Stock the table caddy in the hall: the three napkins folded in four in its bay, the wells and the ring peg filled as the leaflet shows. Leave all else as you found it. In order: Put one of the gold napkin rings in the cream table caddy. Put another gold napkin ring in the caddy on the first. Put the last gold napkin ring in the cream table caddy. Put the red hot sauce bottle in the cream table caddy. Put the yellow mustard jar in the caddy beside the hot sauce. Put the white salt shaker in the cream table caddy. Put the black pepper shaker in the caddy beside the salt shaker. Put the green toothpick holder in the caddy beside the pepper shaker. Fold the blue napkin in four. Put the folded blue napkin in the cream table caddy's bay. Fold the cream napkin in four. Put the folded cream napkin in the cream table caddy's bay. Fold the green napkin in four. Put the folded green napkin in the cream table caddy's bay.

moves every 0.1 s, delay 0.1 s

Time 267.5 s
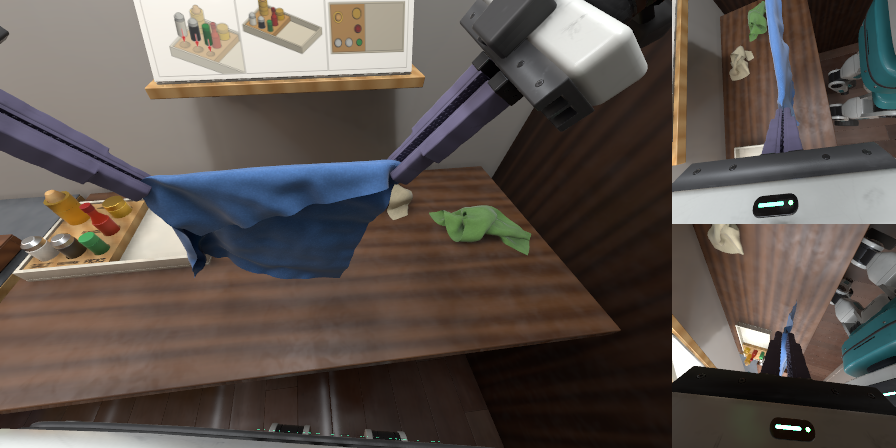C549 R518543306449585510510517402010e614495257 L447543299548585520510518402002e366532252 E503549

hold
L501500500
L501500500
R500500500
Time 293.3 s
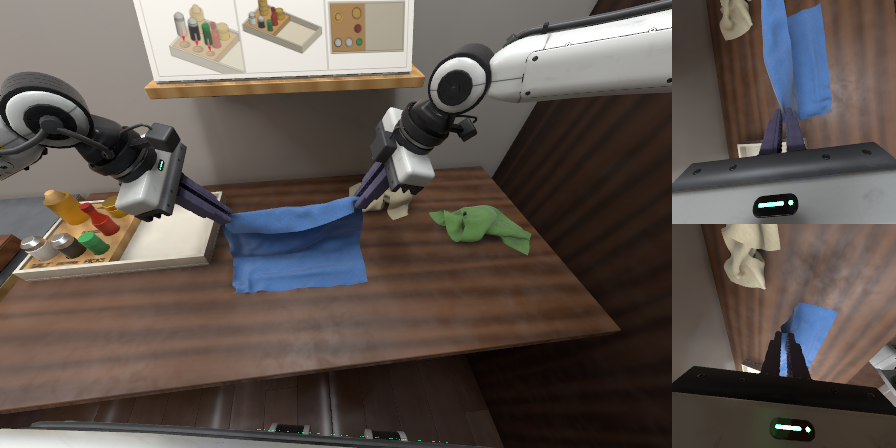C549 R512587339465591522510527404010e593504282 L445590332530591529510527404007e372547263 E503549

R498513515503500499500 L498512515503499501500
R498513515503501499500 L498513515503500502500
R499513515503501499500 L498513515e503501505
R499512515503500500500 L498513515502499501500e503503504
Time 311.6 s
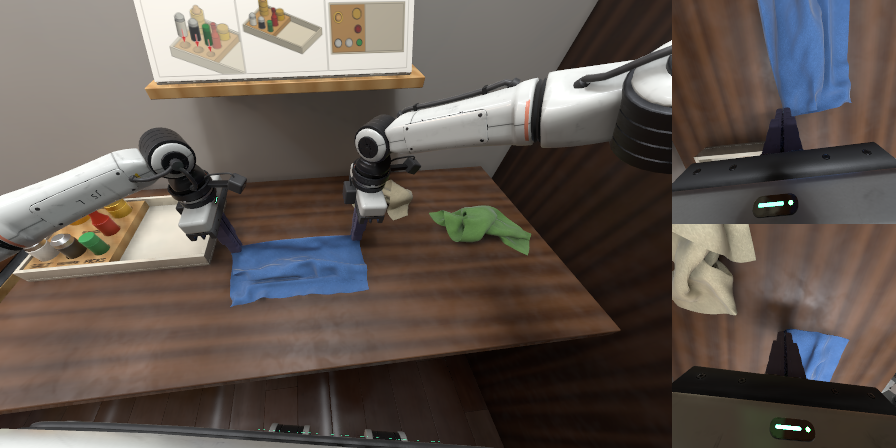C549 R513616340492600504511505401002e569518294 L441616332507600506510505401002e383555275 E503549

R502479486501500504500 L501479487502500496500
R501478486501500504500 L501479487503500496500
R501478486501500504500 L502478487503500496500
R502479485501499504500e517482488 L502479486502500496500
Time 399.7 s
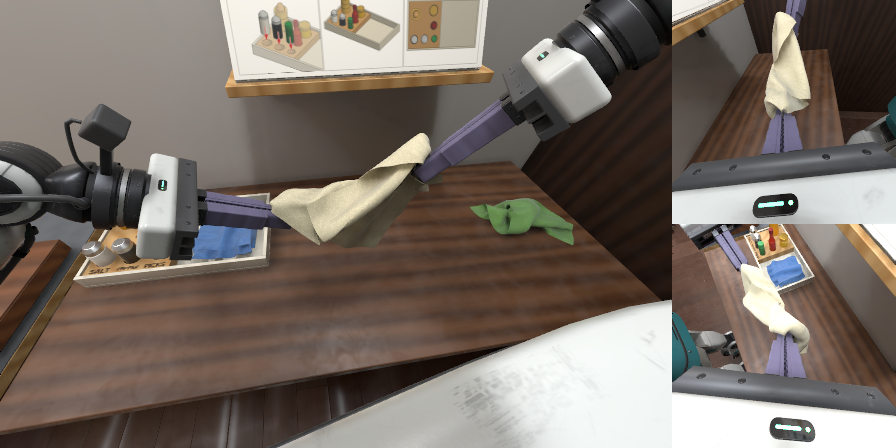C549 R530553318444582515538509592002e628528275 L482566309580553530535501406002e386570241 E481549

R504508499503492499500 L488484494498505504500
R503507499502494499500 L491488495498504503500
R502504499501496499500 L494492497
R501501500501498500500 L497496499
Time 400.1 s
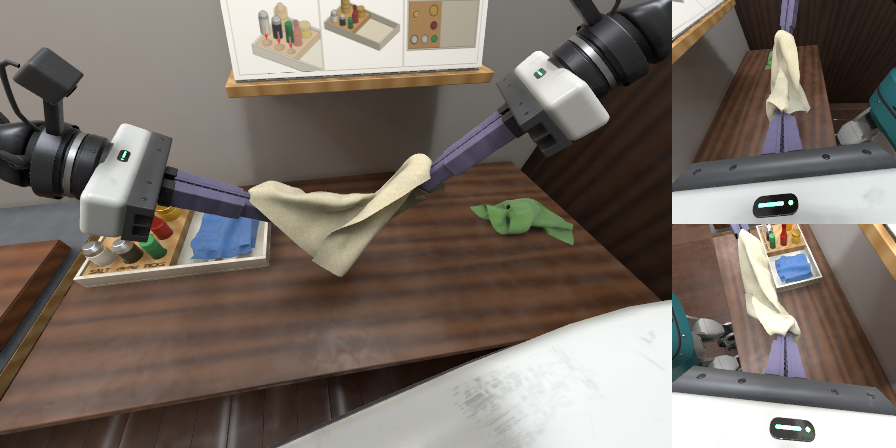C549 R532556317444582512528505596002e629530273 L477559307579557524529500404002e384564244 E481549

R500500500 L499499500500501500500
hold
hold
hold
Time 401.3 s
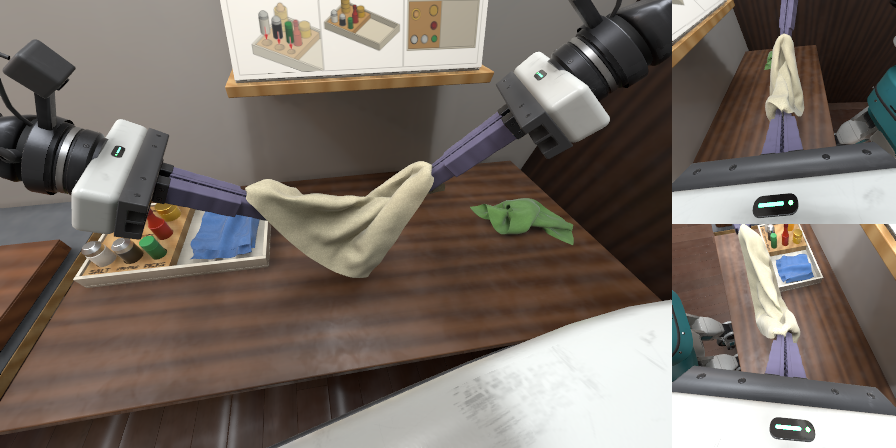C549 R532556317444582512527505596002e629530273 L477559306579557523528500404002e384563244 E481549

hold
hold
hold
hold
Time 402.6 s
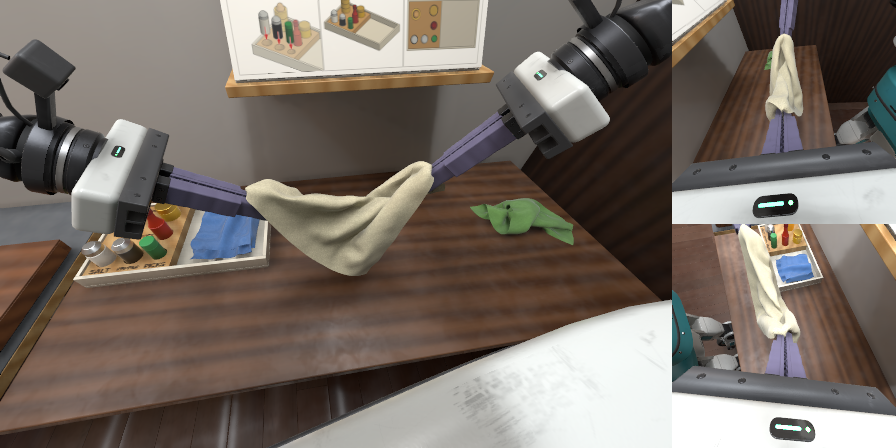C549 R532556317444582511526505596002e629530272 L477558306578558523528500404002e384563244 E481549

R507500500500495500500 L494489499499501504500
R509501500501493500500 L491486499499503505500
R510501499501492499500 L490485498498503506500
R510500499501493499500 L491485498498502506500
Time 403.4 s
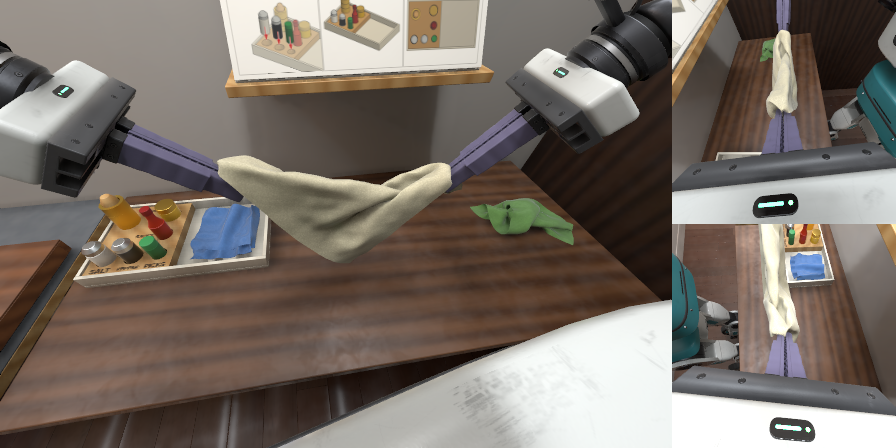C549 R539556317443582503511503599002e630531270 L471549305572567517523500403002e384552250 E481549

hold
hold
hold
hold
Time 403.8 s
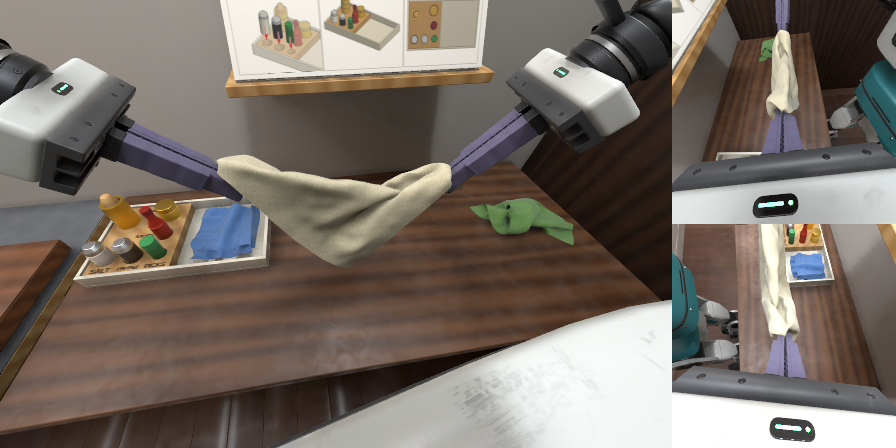C549 R539556317443582504511503599002e630531270 L471549305572567517523500403002e384552250 E481549

hold
hold
hold
hold
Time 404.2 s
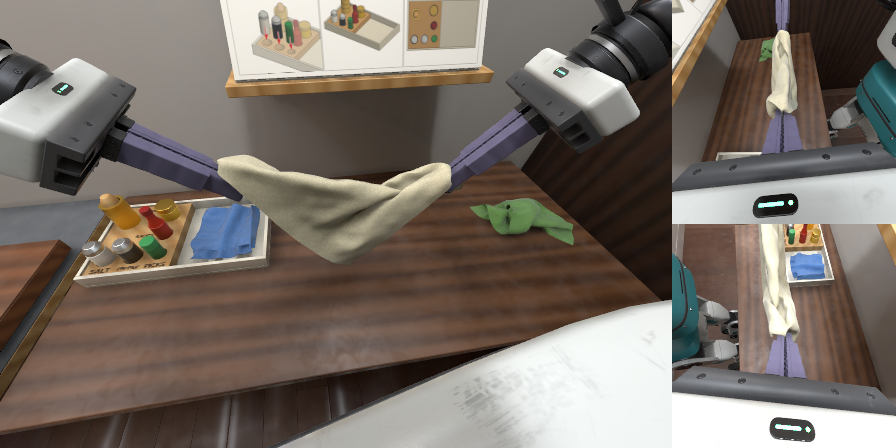C549 R539556317443582504511503599002e630531270 L471549305572567517523500403002e384552250 E481549

hold
hold
hold
R501500500500499499500 L499501499500500501500
R503500499500498497500 L498503499499500503500
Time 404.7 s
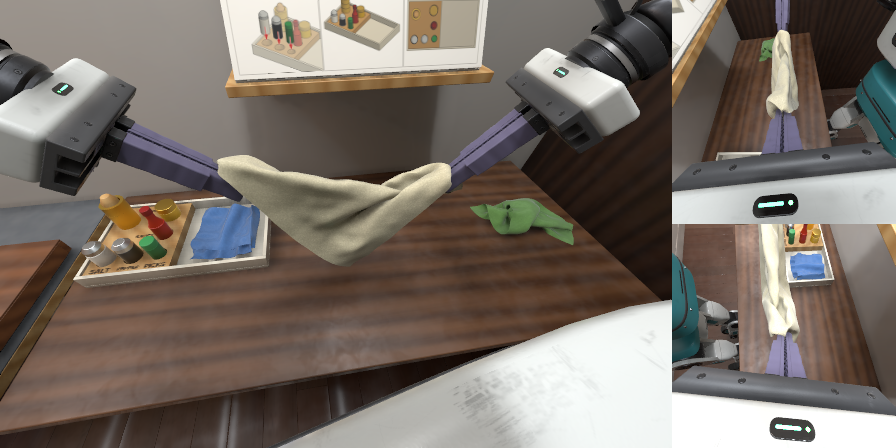C549 R539556317443582504511503599002e630531270 L471549305572567517523500403002e384552250 E481549

R505500499500497495500 L496504498499501505500
R507500499500496493500 L495505497499502507500
R508500498500496492500 L495506496498502508500
R508501498501496492500 L494507496498502508500
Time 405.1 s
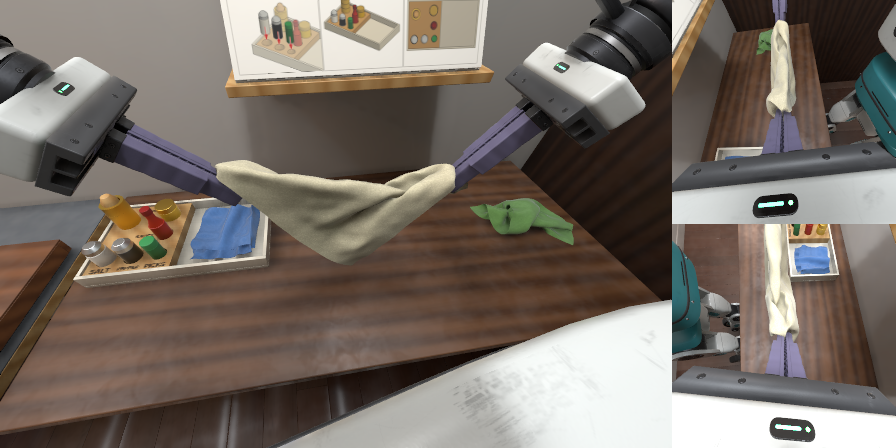C549 R541556316449586501507503600002e629530273 L469550305567572515522501402002e385550251 E481549

R508500498501495492500 L494506496498502508500
R508499498500496492500 L494505496498501507500
R506500499500497494500 L496504497499501505500
R503500499500498497500e497493502 L497503498499501504500
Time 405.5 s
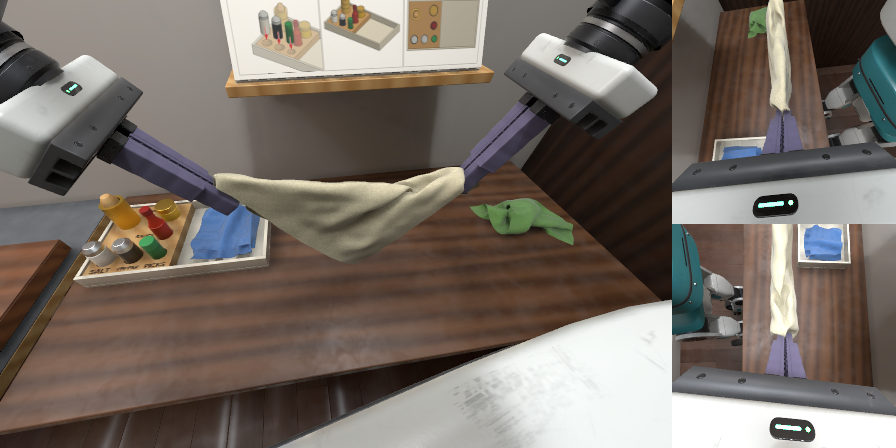C549 R544556315460591499501502600002e627527277 L467553303559580512519500402002e385546253 E481549

R501500500500499498500
L500500500
hold
hold
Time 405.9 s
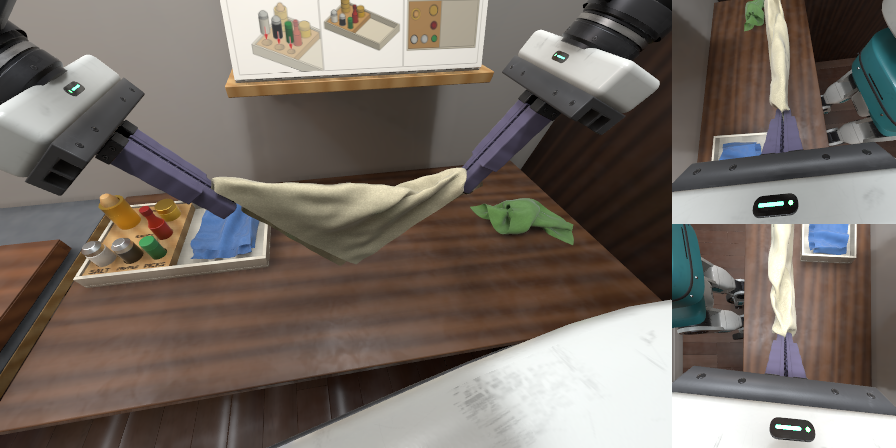C549 R545556315463593498499502600002e626525278 L466554302556582510519500402002e386545254 E481549

hold
hold
hold
hold
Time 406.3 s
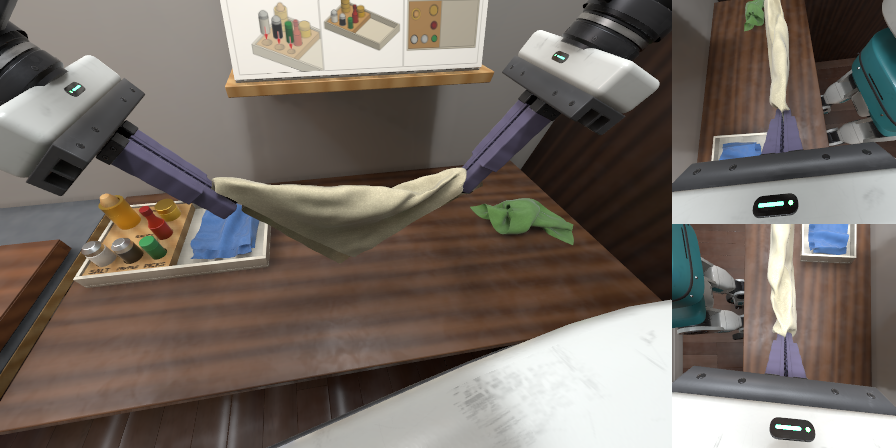C549 R545556315463593498499502600002e626525278 L466554302556582510519500402002e386545254 E481549

hold
hold
hold
hold
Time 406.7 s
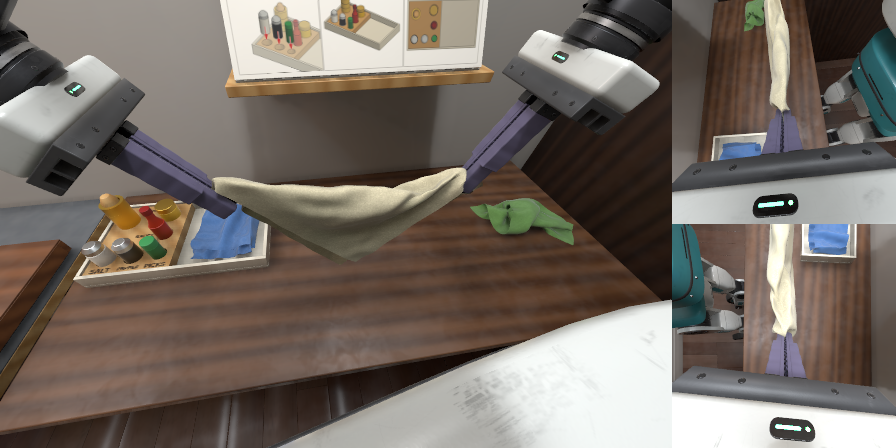C549 R545556315463593498499502600002e626525278 L466554302556582510519500402002e386545254 E481549

hold
hold
hold
hold
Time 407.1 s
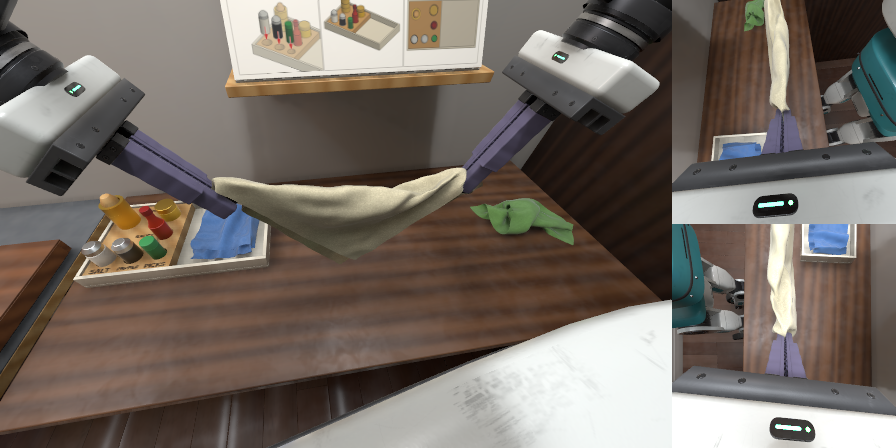C549 R545556315463593498499502600002e626525278 L466554302556582510519500402002e386545254 E481549

hold
hold
R502502499 L501503499
R504506498500499500500 L503506499
R506510497500498500500 L505510498500501501500
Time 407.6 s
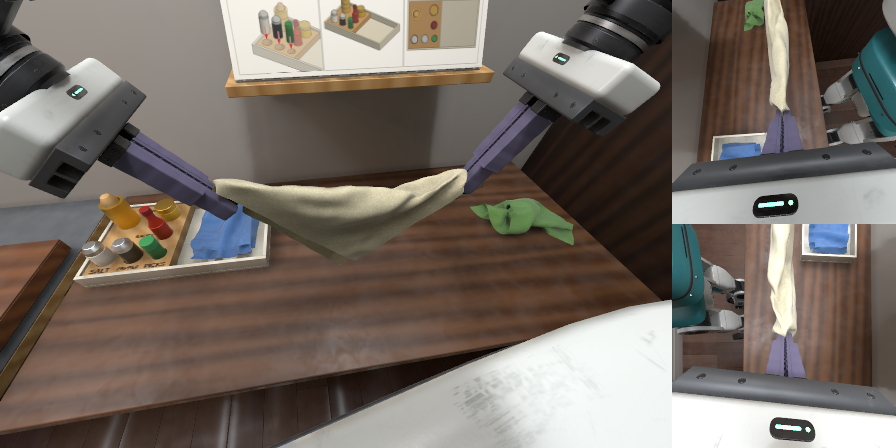C549 R546557315463593498498502600002e627526277 L467555302556582510519500402002e386546254 E481549

R508514496500498500500 L507514496500501502500
R510516495500498499500 L509517495500501502500
R511517494501498499500 L509519495500501502500
R511518494501497499500 L509519495500501502500
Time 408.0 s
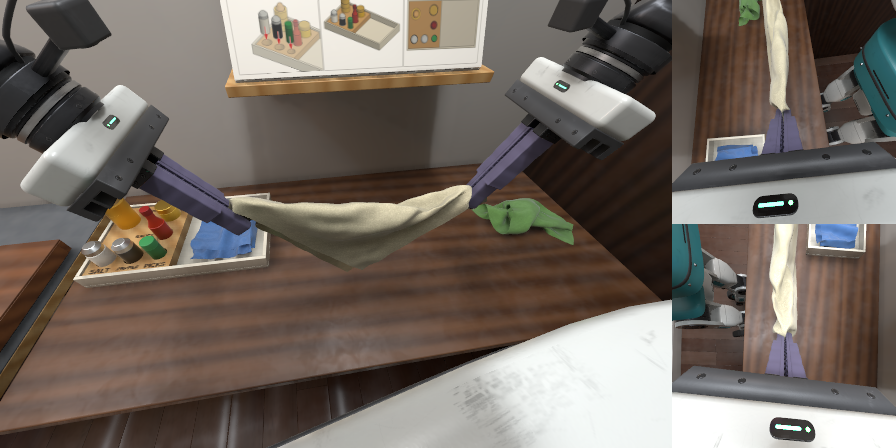C549 R549563313464593497496501600002e629529274 L470561300554584510517500401002e386548254 E481549

R512518494500497499500 L509519495500501502500
R512517495500498499500 L509519496499501502500
R511517495500498499500 L509519496
R510517495501498499500 L508519496500501502500
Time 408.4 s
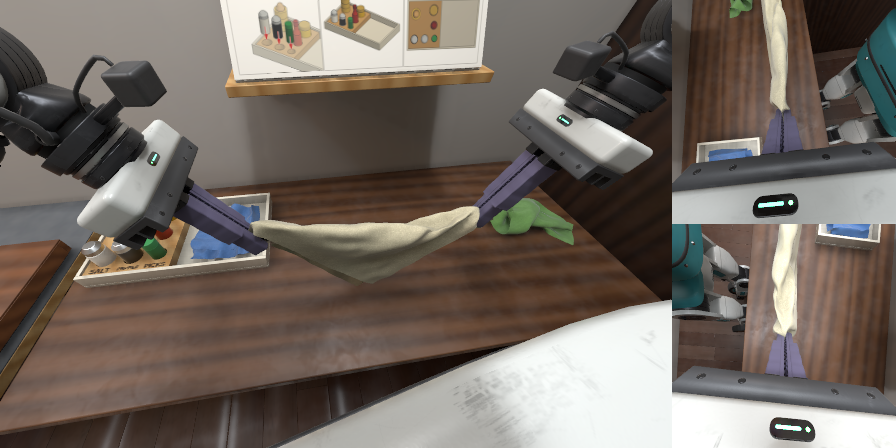C549 R555571311465593496492501600002e631534267 L474570298552585508516500401002e388551254 E481549

R509518496501498499500 L507519497
R507518499501498500500 L506518500501501502500
R505518504501499500500 L504518503501500503500
R502518508502499500500 L501518508501500503500
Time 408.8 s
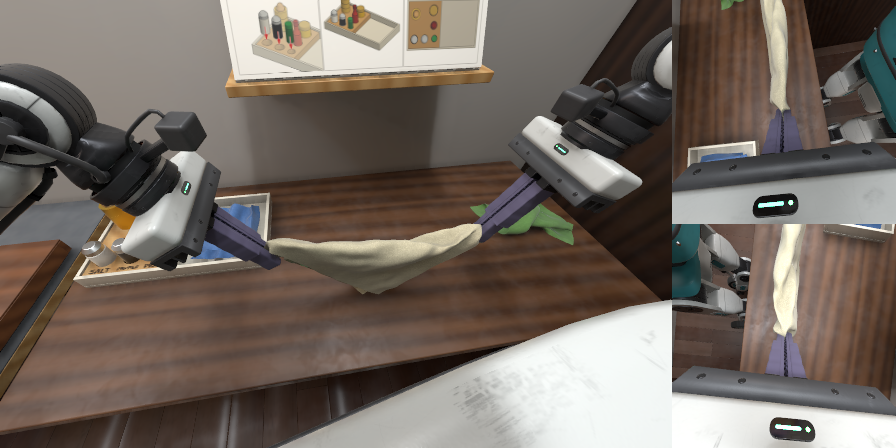C549 R558579310465594497489499599002e633537262 L477578298549587508515501401002e389555254 E481549

R500517511503500500500 L499518511502500502500
R498516513 L498517513502500502500
R498515514502500500500 L497516514502500502500
R498516515 L497515515
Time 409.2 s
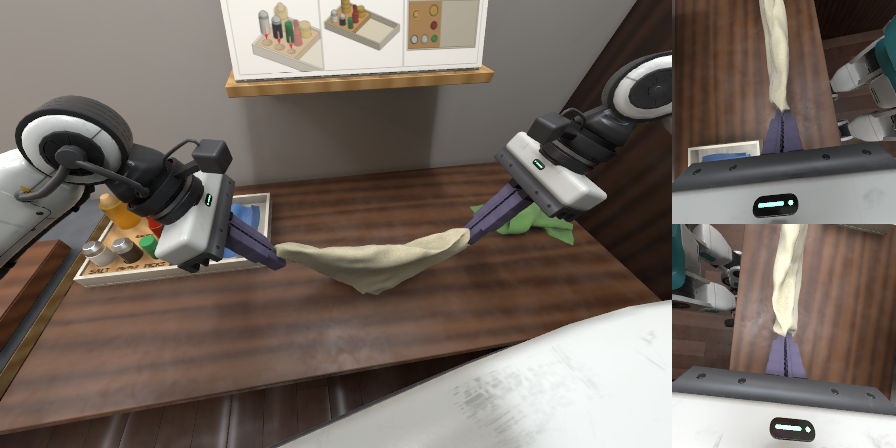C549 R558588315465594499489496599002e633537262 L476587304546588511514505401002e391558255 E481549

R497515516502500500500 L498514516501500501500
R497515516502500500500 L498515516501500501500
R498515515502500501500 L497515515502500501500
R498515515502500501500 L497515515502499501500
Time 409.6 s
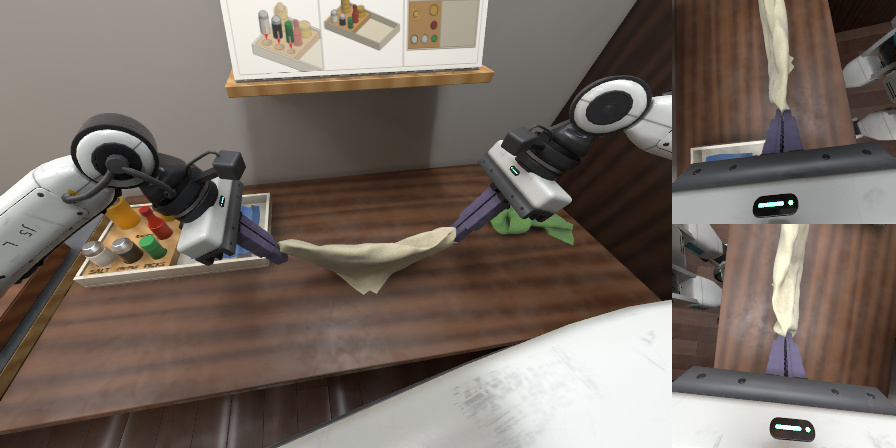C549 R557594322465594501488495599002e632535266 L475593310545589512514506401002e392560256 E481549

R497514516502500500500 L498515515
R497514516502500500500 L498515516501500501500
R498515515 L497515516502500502500
R498515515502500500500 L497515515
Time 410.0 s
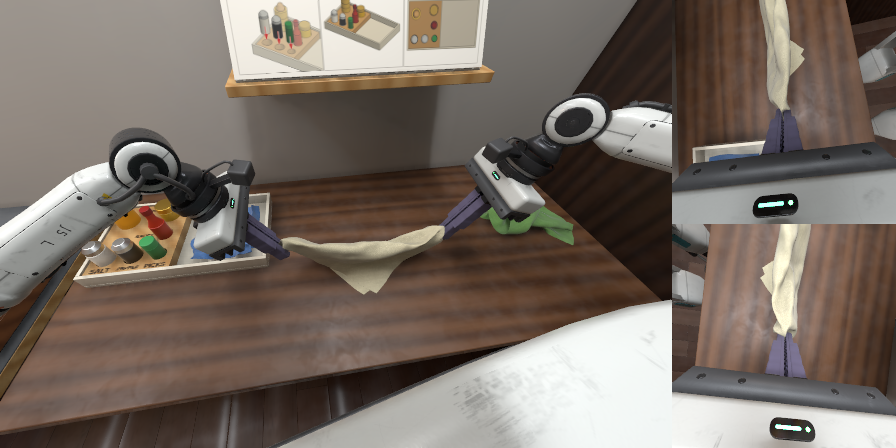C549 R556601329465593503488492599002e630534271 L474600318543589514514508401002e395562257 E481549

R497515515502501500500 L498515515502500501500
R498515515502501500500 L498515515502500501500
R498515515502500500500 L498515515502500501500
R497515515502500501500 L497515515502499502500
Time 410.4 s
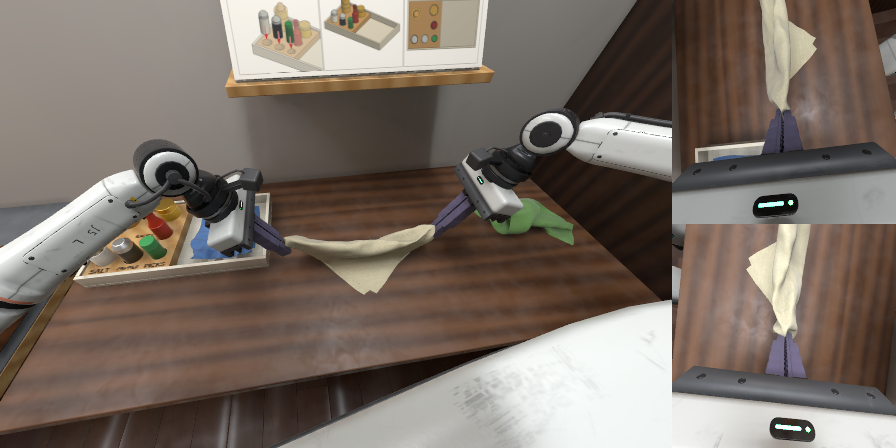C549 R555608336465593505489490599002e627534276 L473607324541590516514511402002e397564258 E481549

R498515515502500501500 L497515515
R498515515502500500500e493497511 L498514516501500501500
R498515515502500500500e493497511 L498515515502500502500
R498514514502500500500e493499510 L498515513
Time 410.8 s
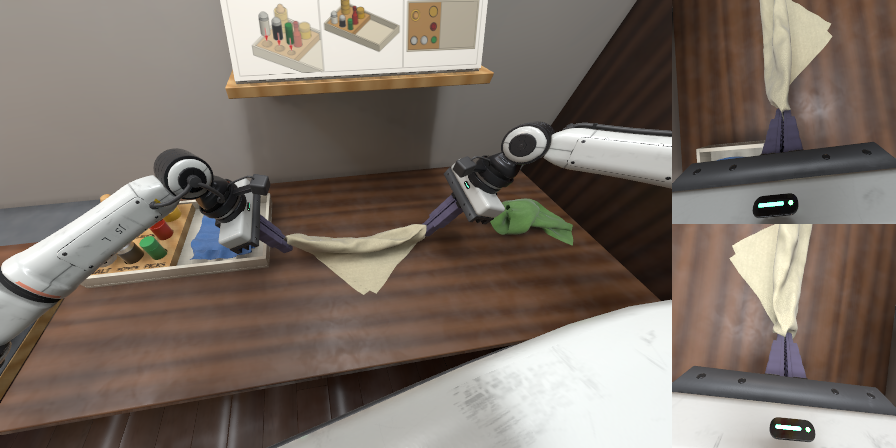C549 R554616343464593508489488599002e624533282 L472615331539590518514513402002e401565260 E481549

R498513512e493500509 L498514511501499503500
R498510508501500500500e495500507 L499509508
R499506505 L499506505500500502500
R500503502 L499503503
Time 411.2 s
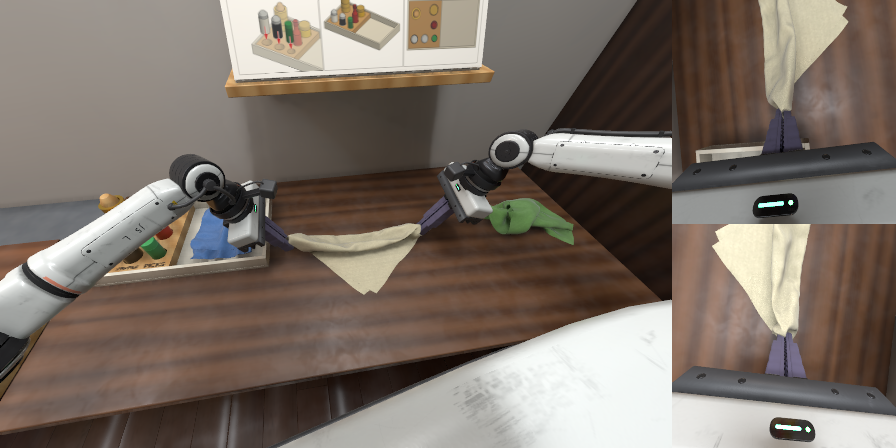C549 R553619346464593509489486598002e622533285 L472618334536591518515514402002e403565262 E481549

hold
R500500500 L500500500
hold
hold
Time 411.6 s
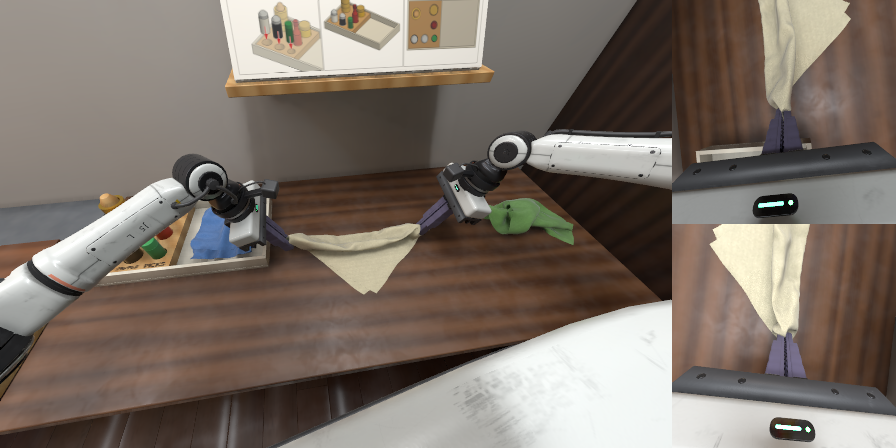C549 R553620347464593509489486598002e622533285 L472619335536592518514514402002e404565262 E481549

L500500500500500500528
hold
hold
hold
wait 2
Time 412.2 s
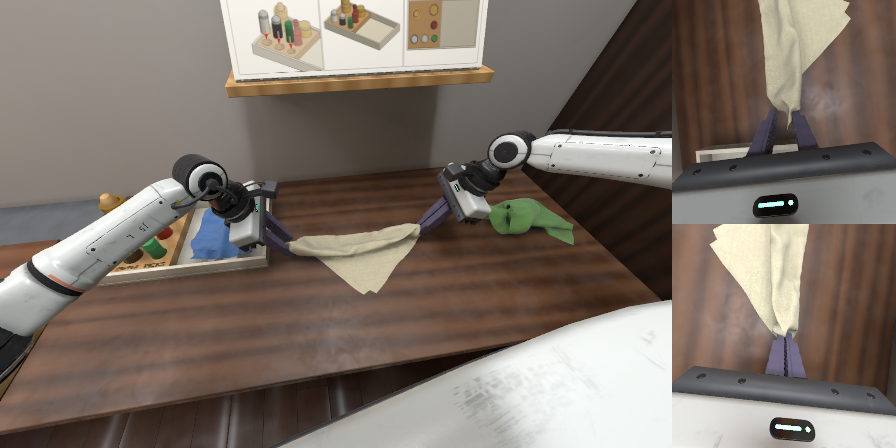C549 R553620347464593509489486598002e622533285 L472619335536592518514514402030e404565262 E481549

hold
hold
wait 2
L498496499500499501507
L496491497499499502512
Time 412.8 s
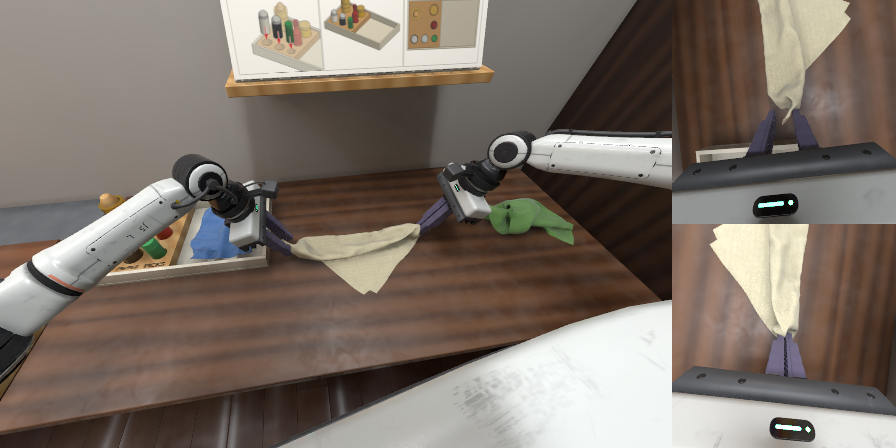C549 R553620347464593509489486598002e622533285 L472619335535592518514514402030e404565262 E481549

L494484494498499503500
L494479492497498504500
L499481490496496504500
L508485489496494503500
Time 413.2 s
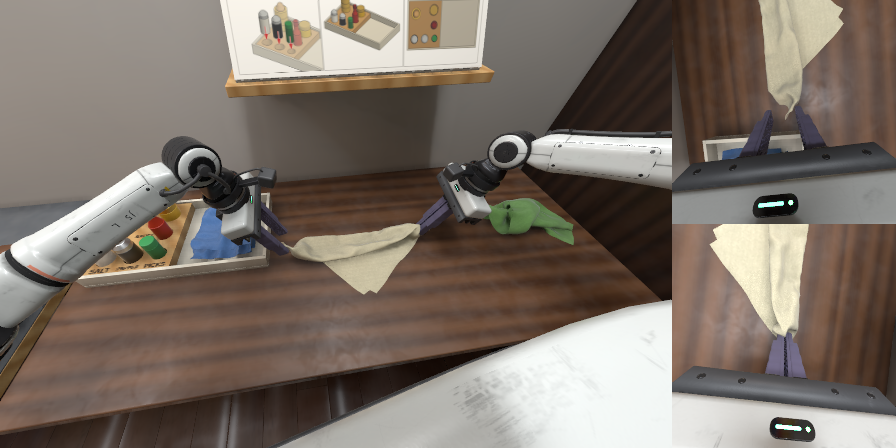C549 R553620347464593509489486598002e622533285 L469611332530594517517512402042e402562263 E481549

L519491488496491502500
L526497487496488501500
L529500487497487501500
L530500487497487500500
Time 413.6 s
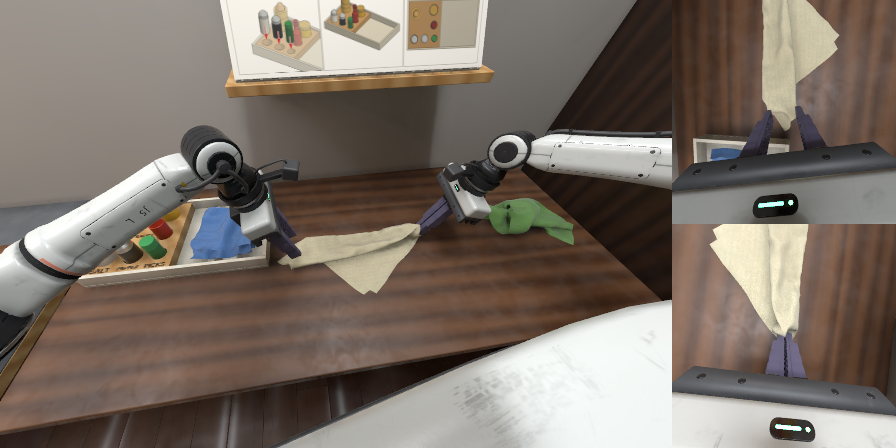C549 R553620347464593509489486598002e622533285 L478608327525596515531507405042e406559266 E481549

L531499487496487500500
L530499487496487501500
L530500488497487501500
L530501488497487500500e525506507
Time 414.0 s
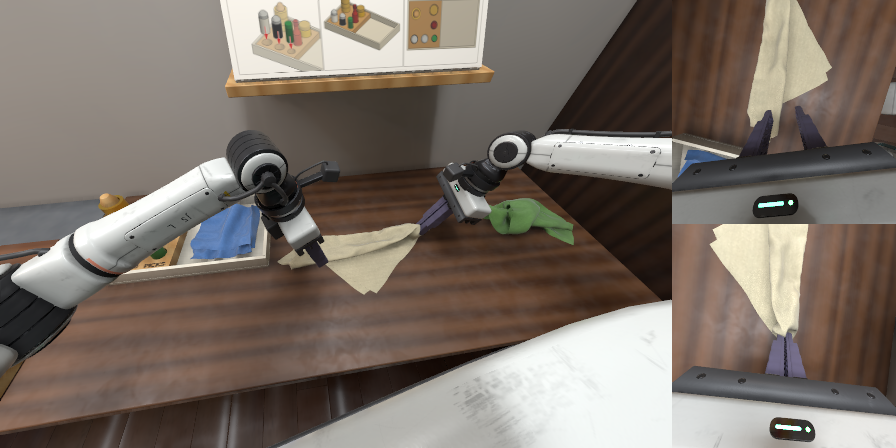C549 R553620347464593509489486598002e622533285 L492608321521597515550503413042e415560271 E481549

L530504489498488500500
L530506490499488501500
L530509491499488501500
L529511492499489501500
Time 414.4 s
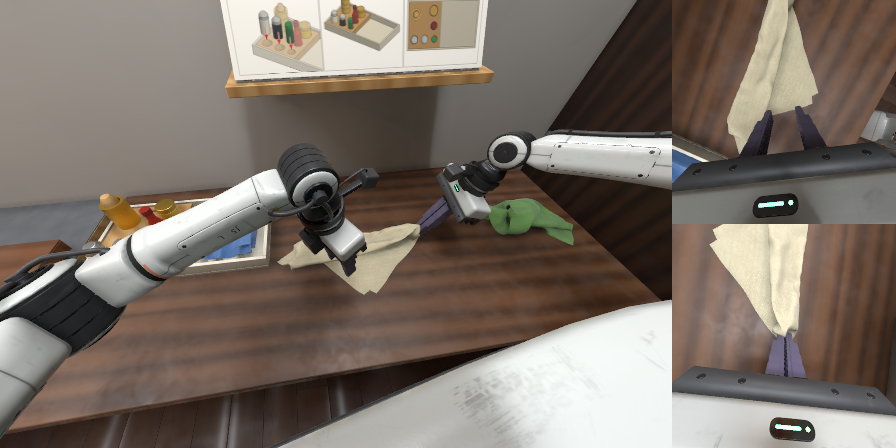C549 R553620347464593509489486598002e622533285 L505610316517597516565501424042e426562274 E481549

L527511492499489501500
L525509493500490501500
L519507495500493501500
L512504497500496501500
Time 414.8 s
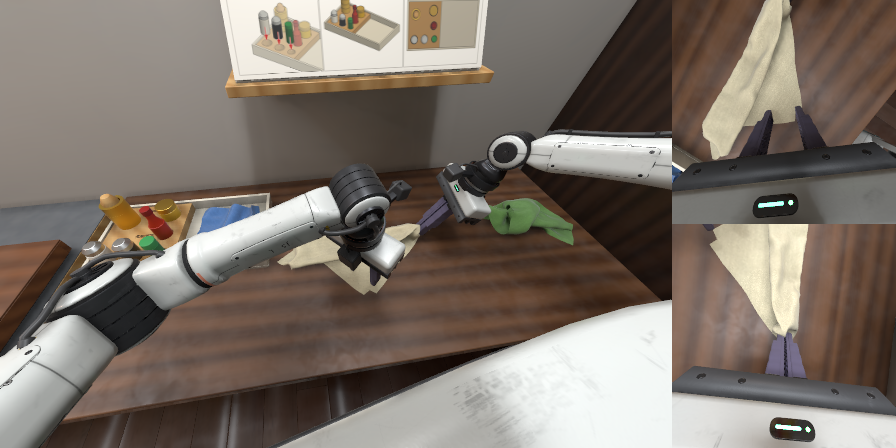C549 R553620347464593509489486598002e622533285 L517615312512598517577502436042e440564275 E481549

L505502499500498500500
hold
L500500500
hold
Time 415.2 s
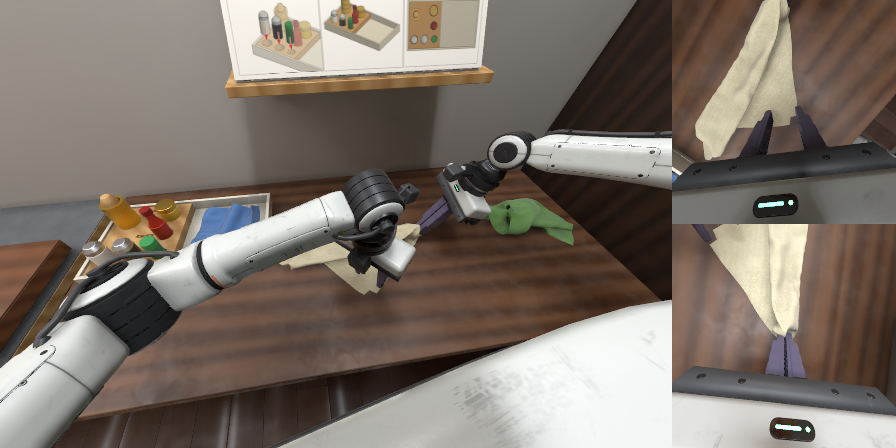C549 R553620347464593509489486598002e622533285 L519615312512598517578502438042e442564275 E481549

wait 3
L500502500
L500504500
L500507501
L500510501
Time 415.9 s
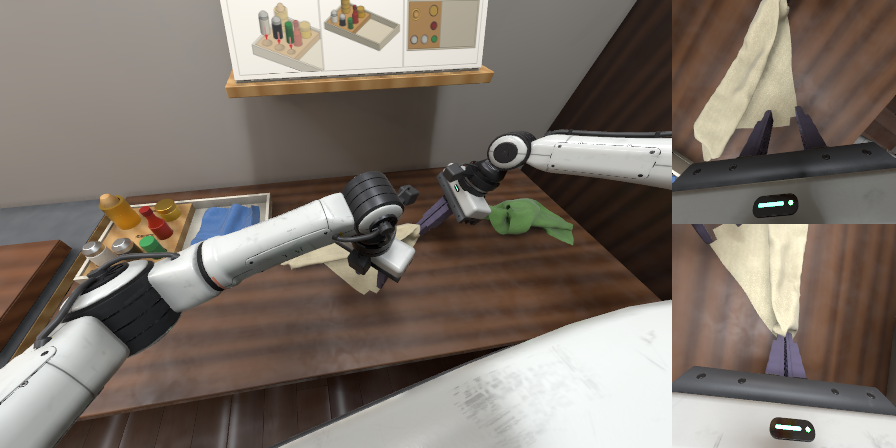C549 R553620347464593509489486598002e622533285 L519617312512598517578502438042e442565275 E481549

L501511501
L501510501
L500507501
L500505501
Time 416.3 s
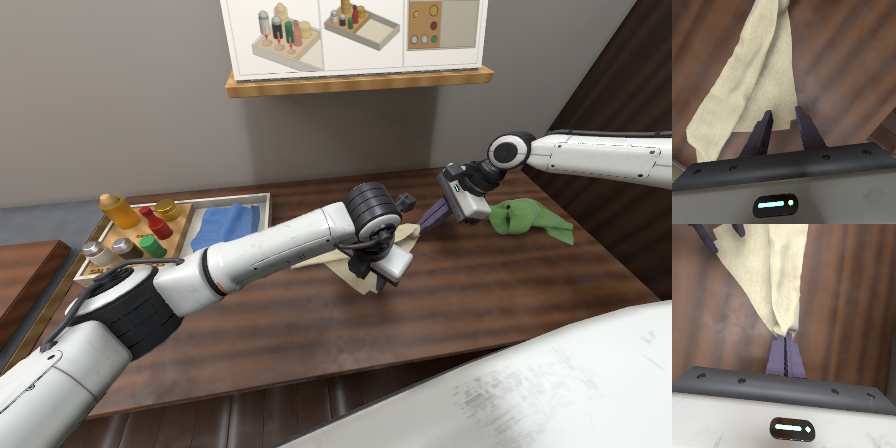C549 R553620347464593509489486598002e622533285 L519621313512598517578502438042e442567274 E481549

hold
hold
hold
L500501500
L500502500
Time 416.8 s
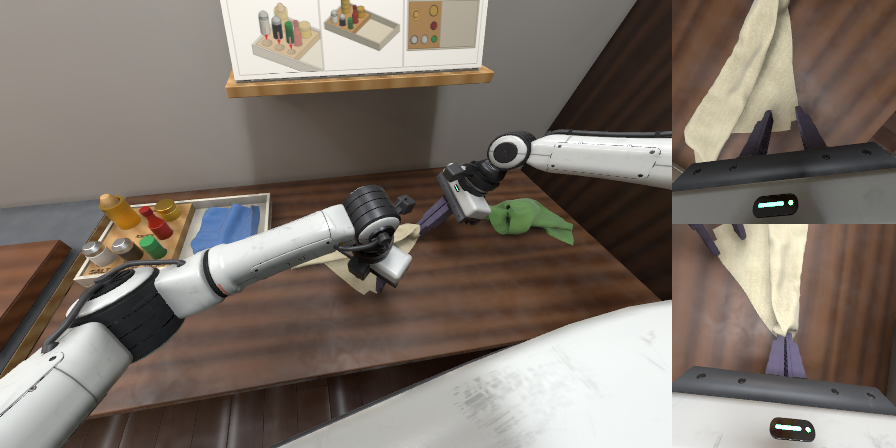C549 R553620347464593509489486598002e622533285 L519622313512598517578502438042e442567274 E481549

L500504500
L500504501
L500504501
L500505501
L501504500500500500494
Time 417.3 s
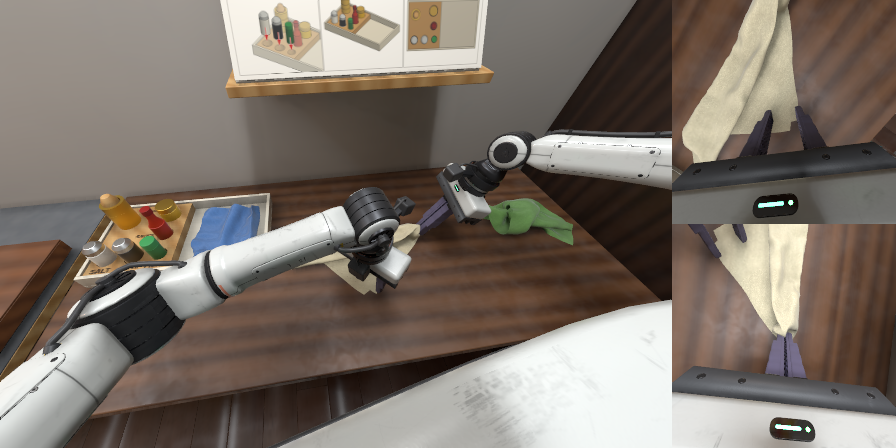C549 R553620347464593509489486598002e622533286 L519623313512598517578501438042e442567274 E481549

hold
L502504499500500500490
L503504498
L503504497499500500494
L503505497
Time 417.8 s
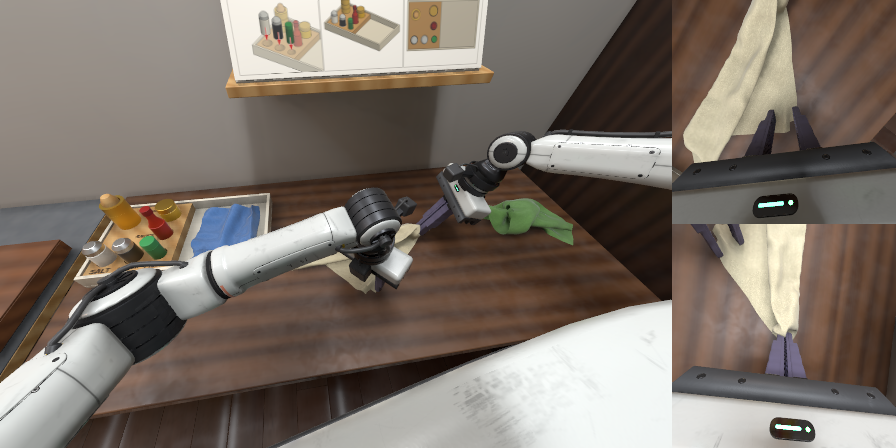C549 R553620347464593509489486598002e622533286 L520623313512598518578502438032e443567274 E481549

L502505497500500500494
L503504497
L502504497499500500495
L503504497
